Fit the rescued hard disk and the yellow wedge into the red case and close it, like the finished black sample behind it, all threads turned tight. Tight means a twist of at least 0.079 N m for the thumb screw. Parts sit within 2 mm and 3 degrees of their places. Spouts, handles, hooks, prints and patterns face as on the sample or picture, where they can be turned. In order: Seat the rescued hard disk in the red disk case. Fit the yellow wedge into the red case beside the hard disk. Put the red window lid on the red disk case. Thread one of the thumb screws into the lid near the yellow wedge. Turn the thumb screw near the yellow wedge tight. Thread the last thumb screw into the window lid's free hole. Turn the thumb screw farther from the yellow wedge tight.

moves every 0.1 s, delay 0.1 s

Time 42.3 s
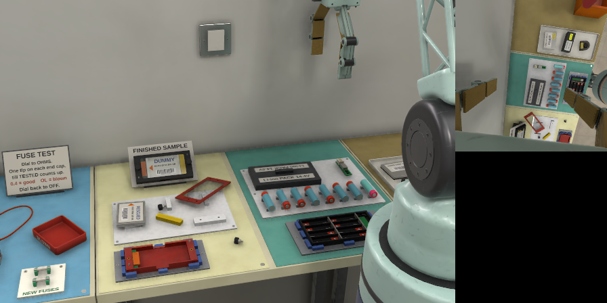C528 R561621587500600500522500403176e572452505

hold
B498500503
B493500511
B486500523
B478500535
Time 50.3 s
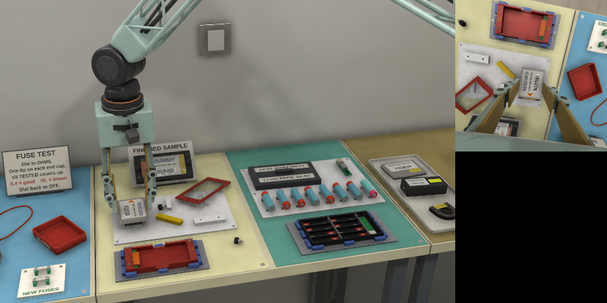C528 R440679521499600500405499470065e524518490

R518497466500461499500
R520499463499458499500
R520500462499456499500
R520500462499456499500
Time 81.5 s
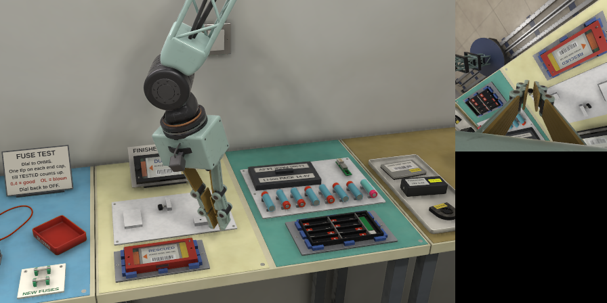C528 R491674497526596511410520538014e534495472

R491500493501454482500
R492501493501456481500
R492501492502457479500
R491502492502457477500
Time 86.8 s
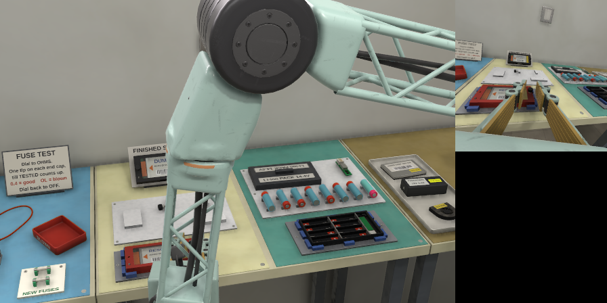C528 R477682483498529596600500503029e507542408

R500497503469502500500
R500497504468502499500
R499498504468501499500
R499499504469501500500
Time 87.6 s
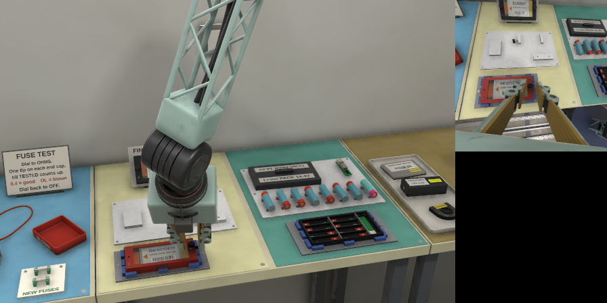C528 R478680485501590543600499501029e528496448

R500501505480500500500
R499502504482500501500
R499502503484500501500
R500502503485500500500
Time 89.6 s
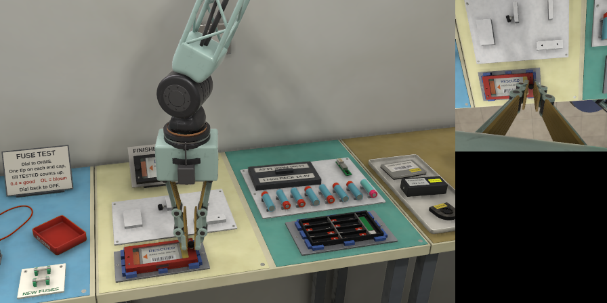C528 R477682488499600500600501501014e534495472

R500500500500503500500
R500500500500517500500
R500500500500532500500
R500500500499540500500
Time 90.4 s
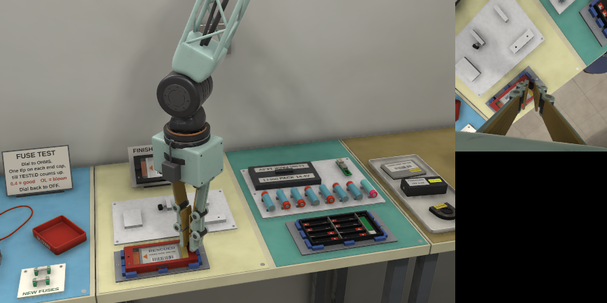C528 R477682488500600500577500436014e534495472

R500500500499542500500
R500500500499542500500
R500500500499542500500
R500500500500541500500
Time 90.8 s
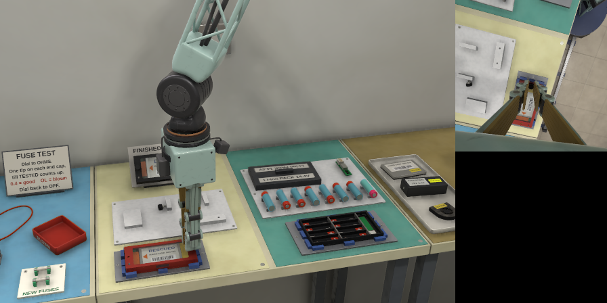C528 R477682488500600500525500403014e534495472

R500500500500541500500
R500500500500542500500
R500500500499542501500
R500500500499542501500
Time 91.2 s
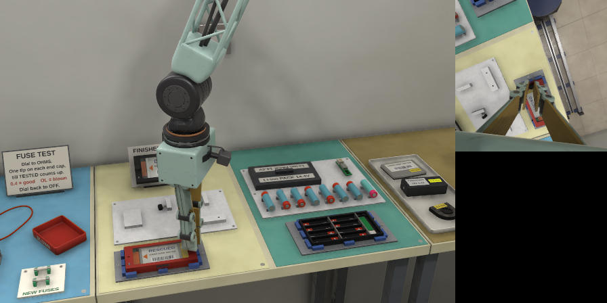C528 R477682488500600501464501407014e534495472

R500500500499542500500
R500500500500542500500
R500500500500542501500
R500500500500541501500
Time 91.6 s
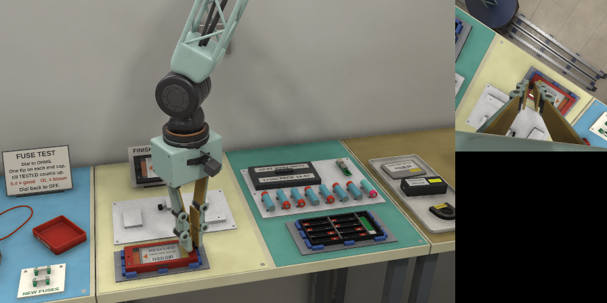C528 R477682488500600500416500445014e534495472

R500500500499541501500
R500500500499541500500
R500500500500542501500
R500500500500542501500
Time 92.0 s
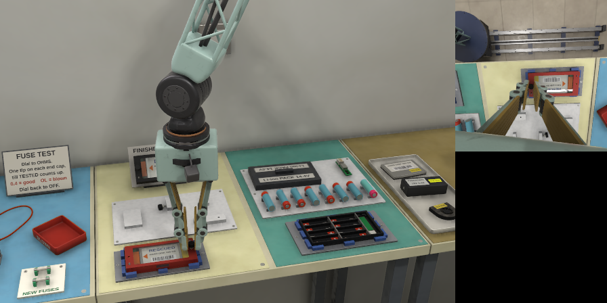C528 R477682488500600500400500503014e534495472

R500500500500542501500
R500500501499542500500
R500500500500542500500
R501500500500542501500
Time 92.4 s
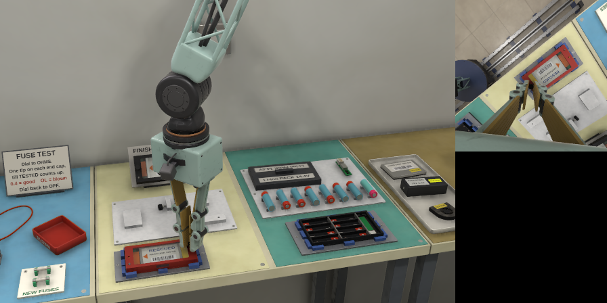C528 R477682488500600500421500561014e534495472

R500500500500542501500
R500500500500542500500
R500500500500541499500
R500500500500540500510
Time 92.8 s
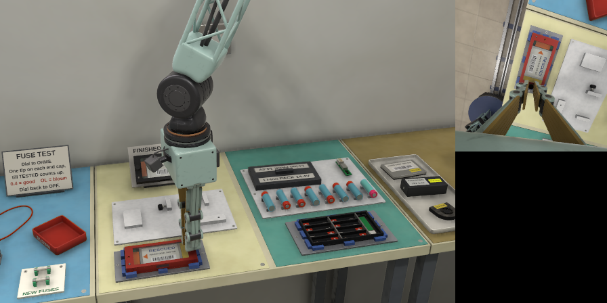C528 R477682488500600500471500596014e534495472

R501500500500528500508
R500500500500512500500
hold
hold
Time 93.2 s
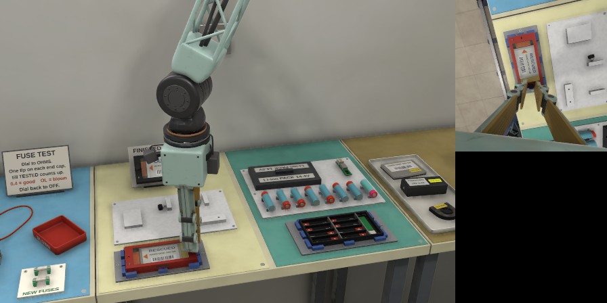C528 R477682488500600500511500599022e534495472

hold
R500500500500483500500
R500500500500466500500
R500499500500458500500
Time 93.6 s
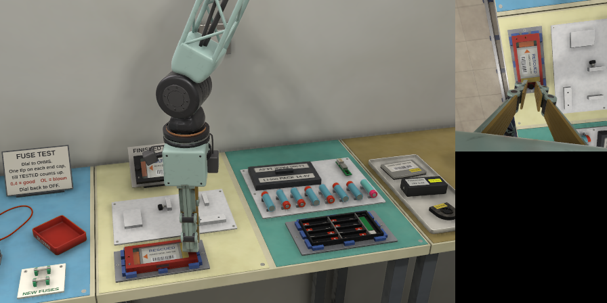C528 R477682488500600500487500599022e534495472

R500500500500458500500
R501500500500459500500
R500500500500459500500
R500500500500459500500
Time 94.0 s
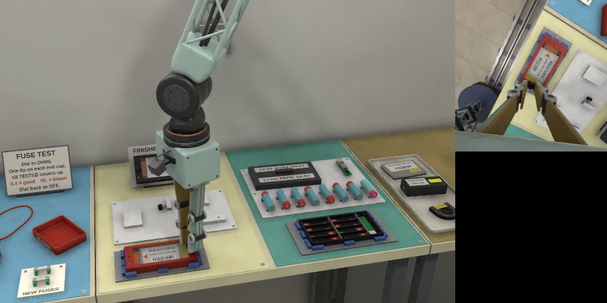C528 R477682488500600500438500579022e534495472

R500500500500459500500
R500500500500459500500
R500499500500459500500
R500500500500459500500
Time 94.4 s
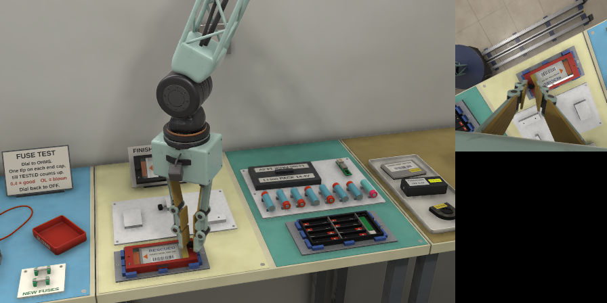C528 R477682488500600500404500529022e534495472

R500500500500459500500
R500500500500459500500
R500500500500459500500
R500500500500459500500
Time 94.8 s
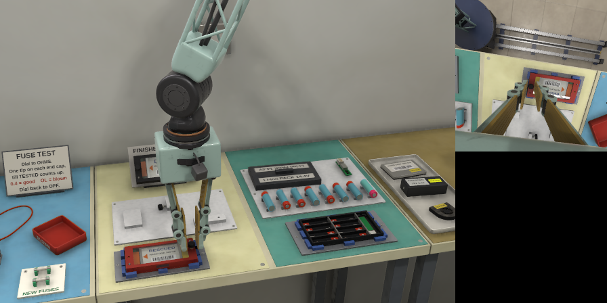C528 R477681488500600500405500469022e534495472

R500500500500459501500
R500500500500459501500
R500500501501459500500
R500500500501459500500
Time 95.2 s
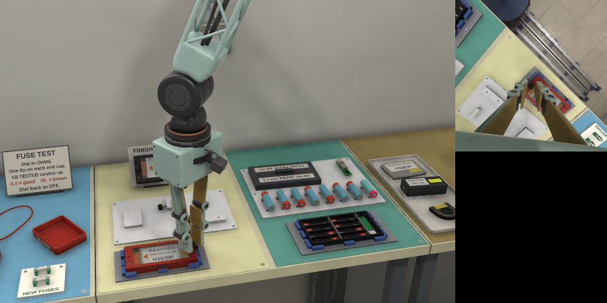C528 R477682488499600500440499420022e534494473

R500500500500459500500
R500500500500459500500
R499500500500459500500
R500500500500458500500
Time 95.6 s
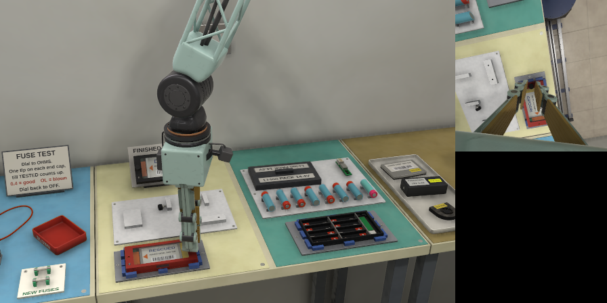C528 R477682488499600500496500400022e534494473

R500500500501458500500
R500500500501459500500
R500500500500459500500
R500500501500459500500
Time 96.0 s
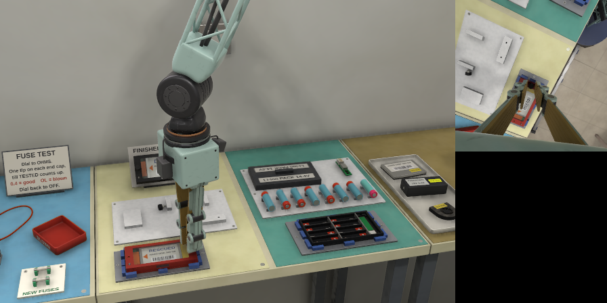C528 R477682488500600500555500417022e534495472

R500500500500459500500
R500500499500459500500
R500500500500459500500
R500500500500459500500
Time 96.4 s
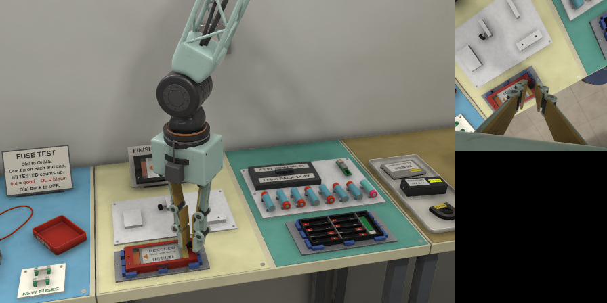C528 R477682488500600500593500463022e534495472

R500500500500459500500
R500500500500459500500
R500500500500459500500
R500500500500459500500
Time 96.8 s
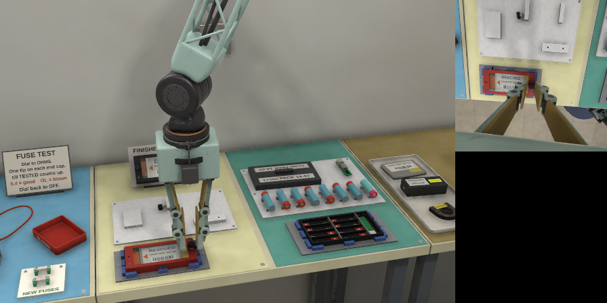C528 R477682488500600500597500523022e534495473

R500500500500459501500
R501500500500459501500
R501500500501459500500
R500500500501462500500
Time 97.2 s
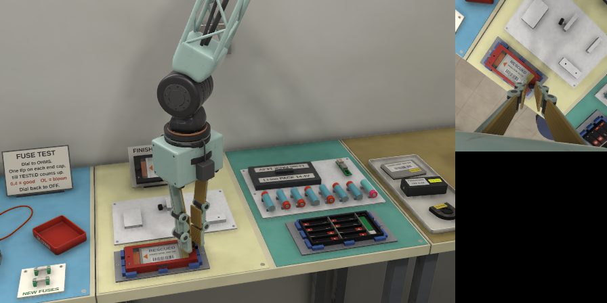C528 R477682488500600500566501575022e534495473

R499500500500476500500
hold
hold
R500500500500501500488
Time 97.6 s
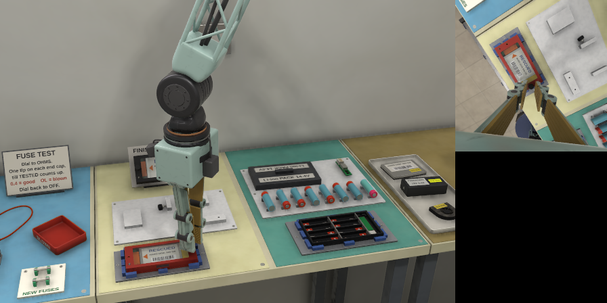C528 R477682488500600500542500591022e534495472

hold
R500500500500500500500
hold
hold
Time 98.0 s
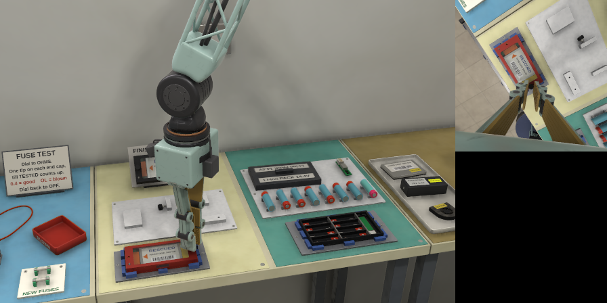C528 R477682488500600500542500591014e534495472

hold
R500500500500517500500
R500500500500534500500
R500500500500541500500
R500500500500541500500
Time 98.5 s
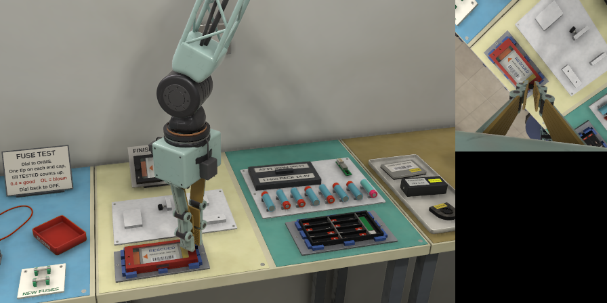C528 R477682488500600500563500578013e534495472

R500500500500541500500
R500500500499541500500
R500500500499541500500
R500500500500541500500
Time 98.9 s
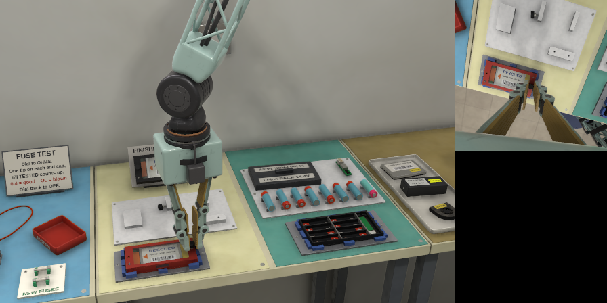C528 R477682488500600500596500528013e534495472

R500500500500541500500
R500500500500541500500
R500500500499541500500
R500500499499541500500
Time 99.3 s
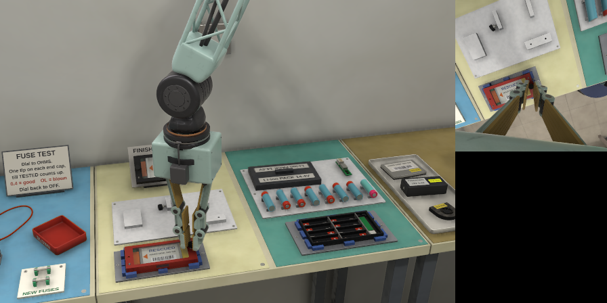C528 R477682488500600500595500468013e534495472

R500500500499541500500
R500500500500542500500
R500500500500542500500
R500500500500541501500
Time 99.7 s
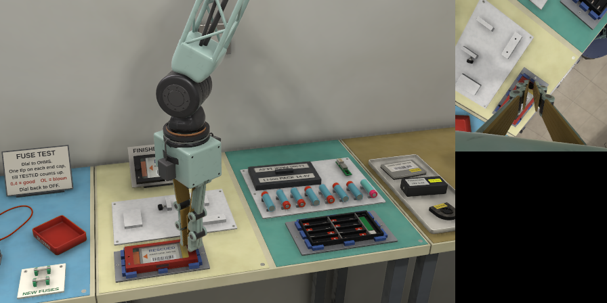C528 R477682488500600500559500419013e534495472

R500500500499540501500
R500500500499541500500
R500500500499541500500
R500500500500541500500
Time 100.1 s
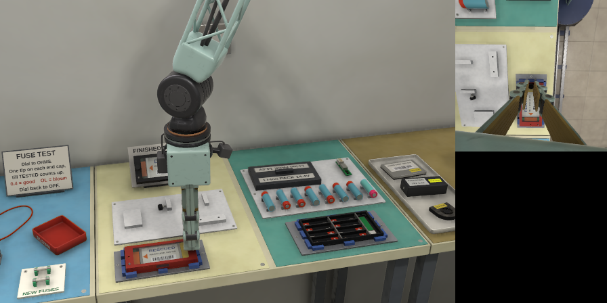C528 R477682488500600500502500400013e534495472

R500500500500541500500
R500500500499541500500
R500500500499541500500
R500500500499542500500
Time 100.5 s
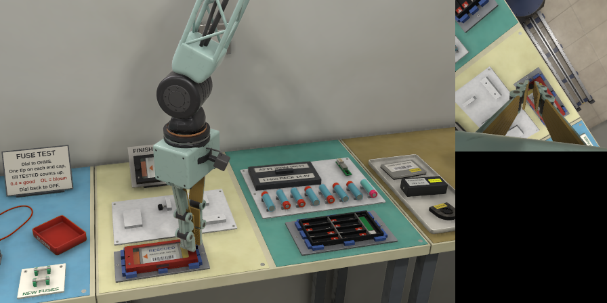C528 R477682488500600500444500417013e534495472

R500500500500542501500
R500500500500541501500
R500500500499541501500
R500500500499541500500
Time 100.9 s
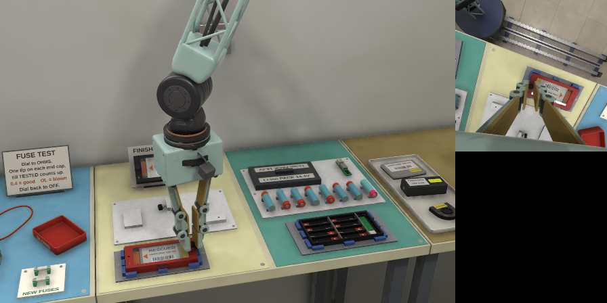C528 R477682488500600501407500464013e534494472

R500500500499541500500
R500500500500541501500
R500500500500542501500
R500500500500542500500
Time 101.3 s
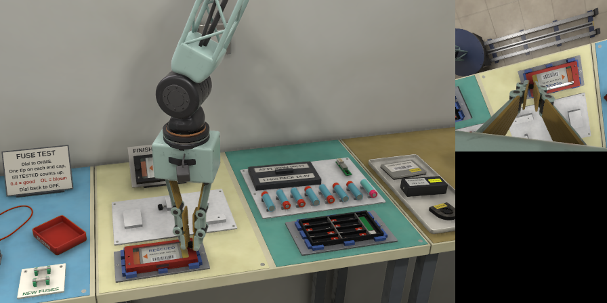C528 R477682488500600500403500524013e534495472

R500500500500541500500
R500500500500541501500
R500500500500541501500
R500500500500541500500
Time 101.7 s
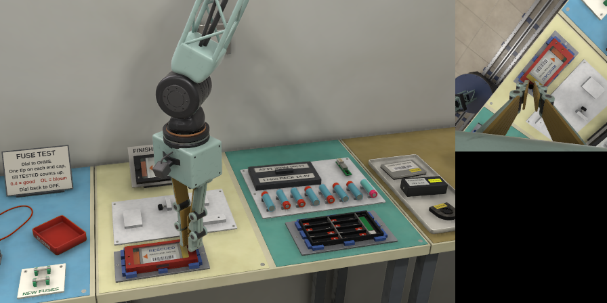C528 R477682488500600500441500581013e534495472

R500500500500541500500
R500500500500541500500
R500500500500538500510
R500500500500524500508
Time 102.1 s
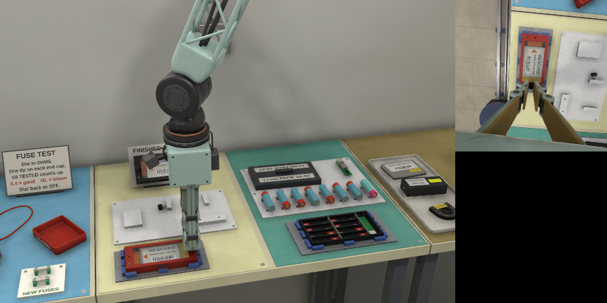C528 R477682488500600500490500600013e534495472

R500500500500509500500
hold
hold
hold
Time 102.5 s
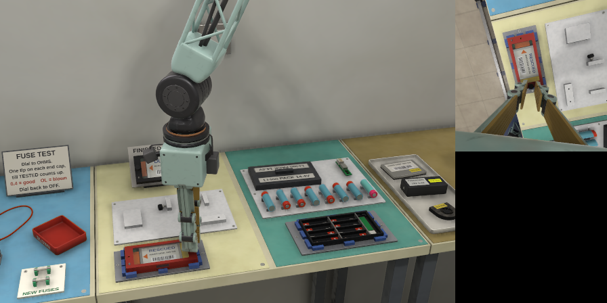C528 R477682488500600500512500599022e534495472

hold
hold
R500500500500483500500
R500500500500466500500
R500500500500459500500
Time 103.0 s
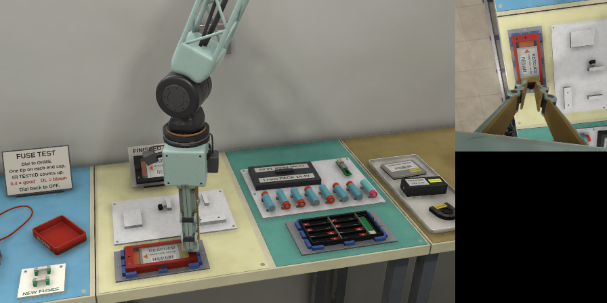C528 R477682488500600500496500600022e534495472

R500500500500458500500
R500500500500459500500
R500500500500459500500
R500500500500459500500
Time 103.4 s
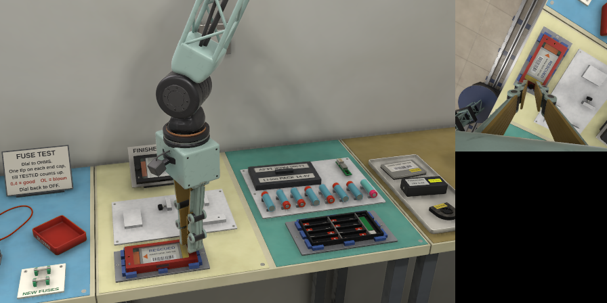C528 R477682488500600500439500579022e534495472

R500500500500458500500
R500500500500459500500
R500500500500459500500
R500500500500459500500
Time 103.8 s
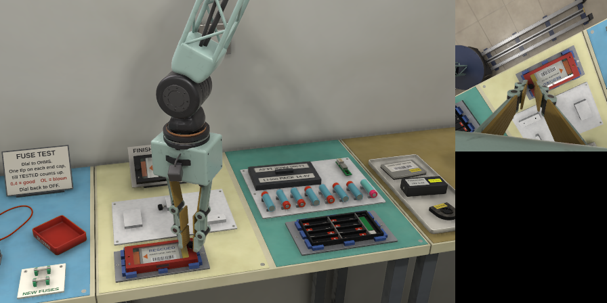C528 R477682488500600500404500530022e534495472

R500500500500459500500
R500500500500459500500
R500500500500459500500
R500500500500459500500
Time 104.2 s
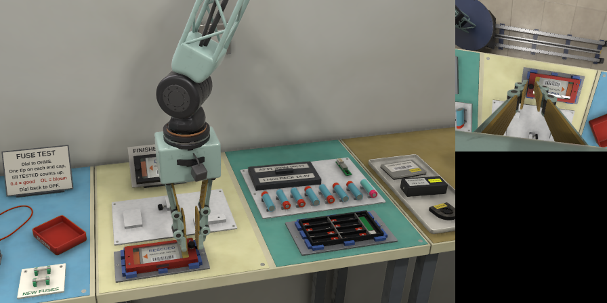C528 R477682488500600500405500469022e534495472

R500500500500459500500
R500500500500458500500
R500500500500458500500
R500500500500459501500
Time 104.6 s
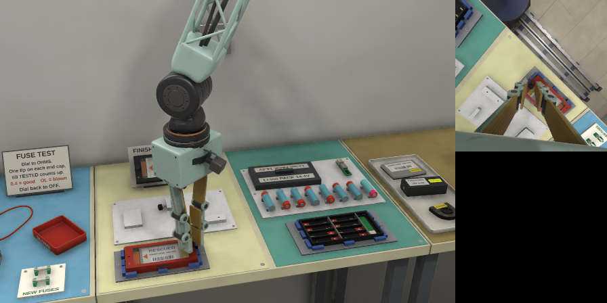C528 R477682488500600500440500420022e534495472

R500500500500459501500
R500499500501459500500
R500499500501459500500
R500500500500459500500
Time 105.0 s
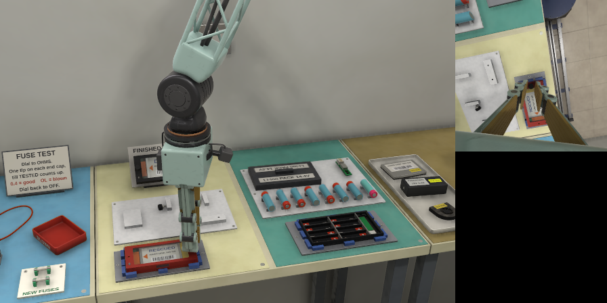C528 R477682488499600500497500400022e534494472

R500500501500459500500
R500500500500459500500
R500500500500459500500
R500500500501459500500
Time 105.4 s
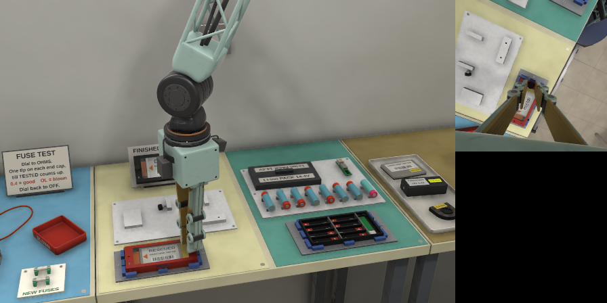C528 R477681488500600500554500416022e534494473

R500500500501458500500
R500500500500459500500
R500500501500459500500
R500500500500459500500
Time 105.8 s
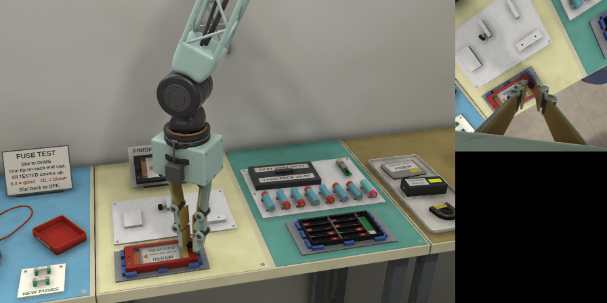C528 R477682488500600500593500463022e534495472

R500500499500459500500
R500500500500459500500
R500500500500459500500
R500500500500459500500
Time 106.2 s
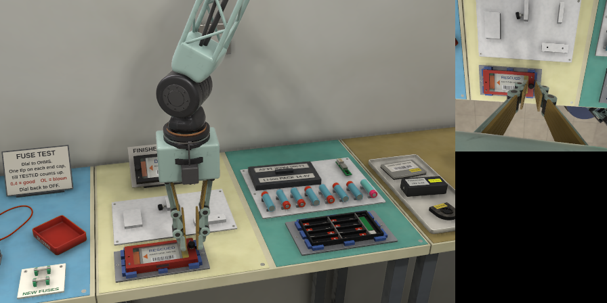C528 R477681488500600500595500530022e534495473

R500500500500459500500
R500500500500459500500
R500500500500459500500
R500500500500461500500
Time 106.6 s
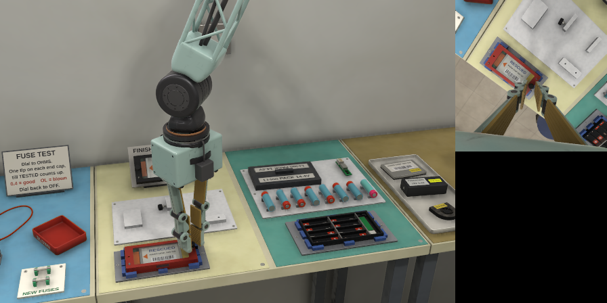C528 R477681488500600500567500575022e534495473

R500500500500476500500
hold
R500500500500499501500
R500501500500500500488
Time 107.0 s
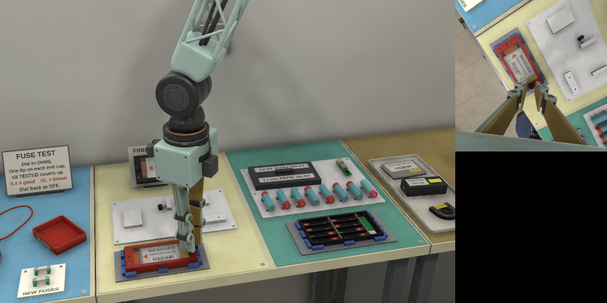C528 R477681488500600500542500591022e534495472

hold
hold
R500500500
hold
